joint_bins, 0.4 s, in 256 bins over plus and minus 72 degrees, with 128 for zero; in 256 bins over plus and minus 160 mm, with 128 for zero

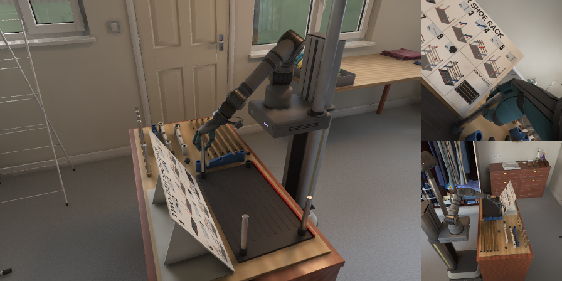R joints -72 43 -44 96 -9 14 55, 535 288 159, 16 2 -99, 99 0 16, 8, tips 14 31 103, 19 55 104, 4 49 100. Torso joints 586. Base. Camera 761 1110 704, -25 -82 -51, -95 31 -2

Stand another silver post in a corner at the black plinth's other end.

128 128 128 128 128 128 128 0 128 128 128 128 128 128 128 128 128 128 128 128 128
